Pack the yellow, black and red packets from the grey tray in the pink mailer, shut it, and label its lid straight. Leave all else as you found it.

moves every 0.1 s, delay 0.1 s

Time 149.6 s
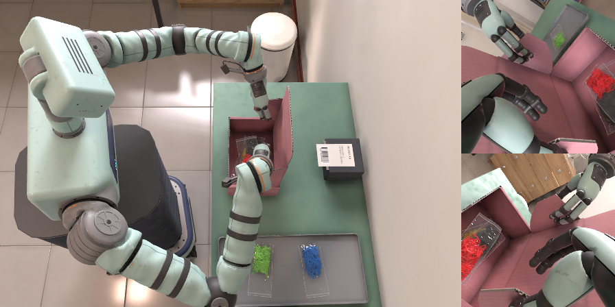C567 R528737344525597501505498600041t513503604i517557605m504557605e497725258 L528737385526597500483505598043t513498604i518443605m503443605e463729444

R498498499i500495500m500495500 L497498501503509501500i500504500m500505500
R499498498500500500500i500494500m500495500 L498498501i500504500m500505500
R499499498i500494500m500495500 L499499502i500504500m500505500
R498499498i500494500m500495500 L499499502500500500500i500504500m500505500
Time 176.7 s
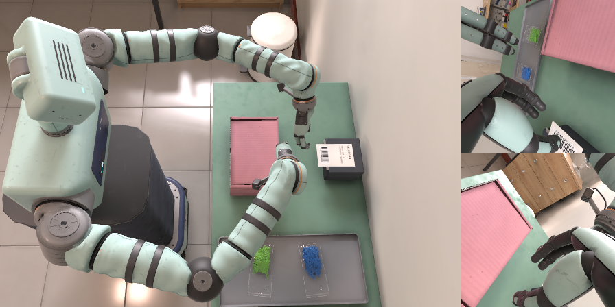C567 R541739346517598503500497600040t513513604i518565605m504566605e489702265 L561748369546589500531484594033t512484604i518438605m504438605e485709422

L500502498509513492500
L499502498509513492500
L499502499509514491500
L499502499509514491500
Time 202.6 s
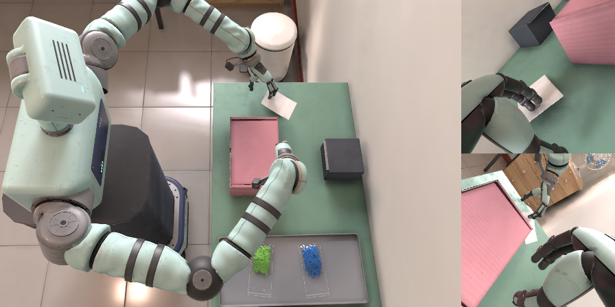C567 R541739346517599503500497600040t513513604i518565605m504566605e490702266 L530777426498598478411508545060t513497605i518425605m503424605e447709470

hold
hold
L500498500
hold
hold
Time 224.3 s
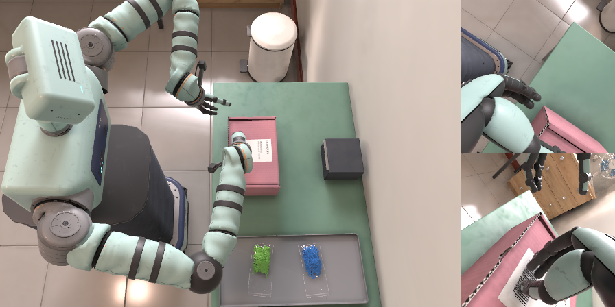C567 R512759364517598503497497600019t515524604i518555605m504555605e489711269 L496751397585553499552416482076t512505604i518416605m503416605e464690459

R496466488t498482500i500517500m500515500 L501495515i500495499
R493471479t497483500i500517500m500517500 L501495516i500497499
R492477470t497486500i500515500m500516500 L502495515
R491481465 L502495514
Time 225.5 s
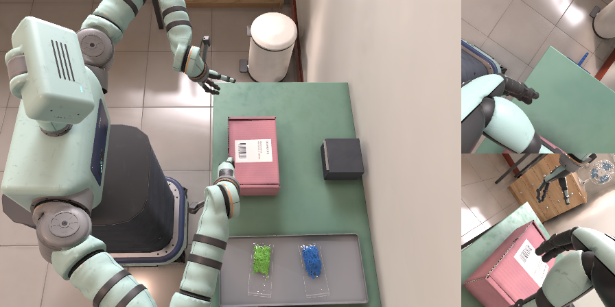C567 R503733327518598504497497600070t513498605i518580605m503580605e472692234 L498748413585552499551416482081t512510603i517413605m503410605e447684470

hold
R499499501500500500500
hold
hold
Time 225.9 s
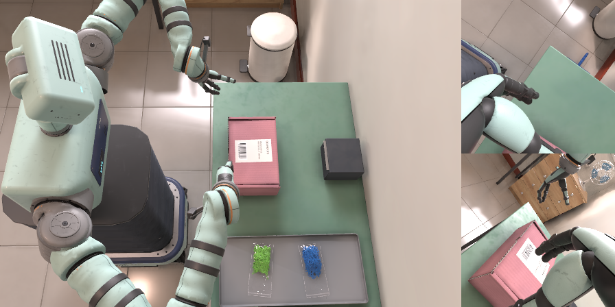C567 R503733327517598504497497600070t513498605i518580605m503580605e472692234 L499748413585553499552416482081t512510603i517413605m503410605e447684470

R499499499
hold
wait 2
L498499500
hold
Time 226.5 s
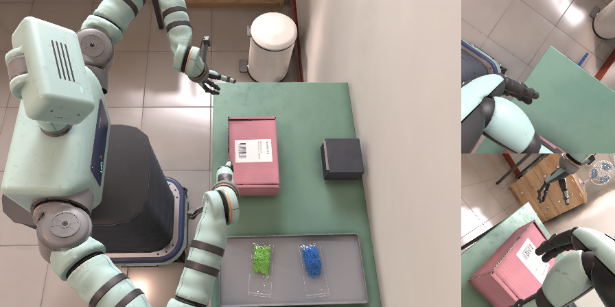C567 R503733326517598504497497600070t513498605i518580605m503580605e472692234 L499748413585552499552416482081t512510603i517413605m503410605e447684470

L499498500
hold
hold
hold
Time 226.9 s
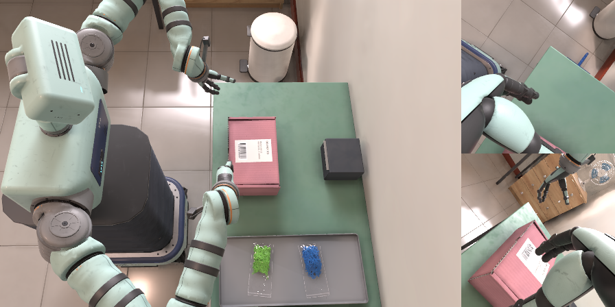C567 R503733326517598504497497600070t513498605i518580605m503580605e472692234 L498748413585552499552416482081t512510603i517413605m503410605e447684470

hold
hold
hold
hold
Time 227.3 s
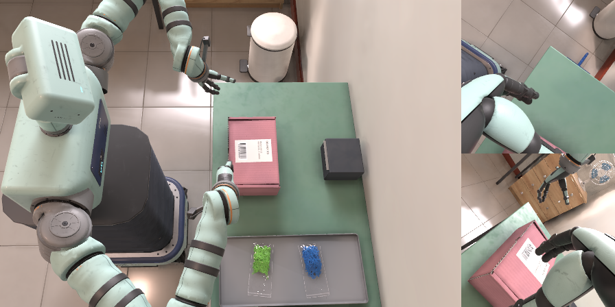C567 R503733326517598504497497600070t513498605i518580605m503580605e472692234 L499748413585552499552416482081t512510603i517413605m503410605e447684470

done
